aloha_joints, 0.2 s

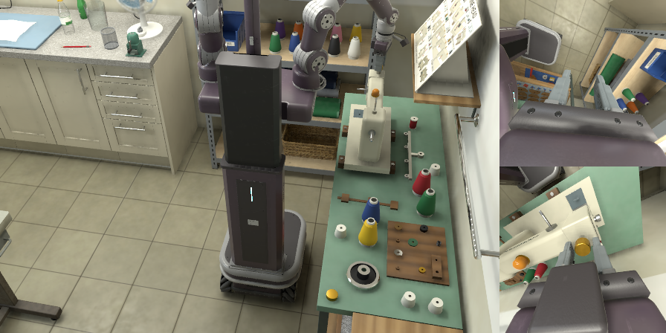R joints 50 11 26 104 0 40 -125, 286 -457 312, -1 1 -100, 97 -25 -1, 37. L joints 14 -17 9 132 0 47 -92, 296 249 425, 14 4 -99, 97 21 14, 44. Torso joints 835. Base. Camera -1598 -351 1418, 72 18 -67, 21 -98 -4
[0.252, -0.288, 0.164, 2.302, -0.004, 0.821, -1.603, 0.47, 0.869, 0.186, 0.448, 1.813, -0.003, 0.702, -2.182, 0.39, 0.835, 0.000, 0.000, 0.000]

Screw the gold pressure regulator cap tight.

[0.253, -0.288, 0.164, 2.303, -0.004, 0.821, -1.604, 0.47, 0.870, 0.182, 0.449, 1.817, 0.000, 0.693, -2.186, 0.00, 0.835, 0.000, 0.000, 0.000]
